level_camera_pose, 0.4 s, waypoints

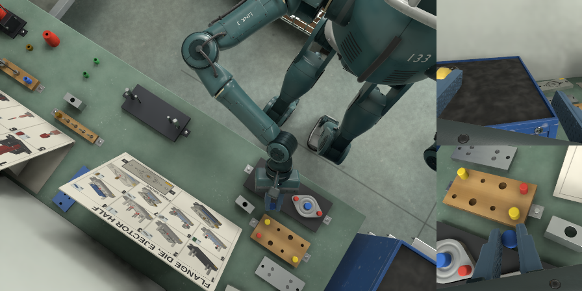R 148 1032 21, -2 75 -66, -100 1 4, 18. L 598 785 -62, -65 7 -75, -72 25 65, 110. Base. Camera 1902, 0 98 18, 100 0 0
R537758255498575434400501504018 L650696235435507425428525565110 B500500500

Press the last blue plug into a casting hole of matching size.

R538759272497576435400500506000
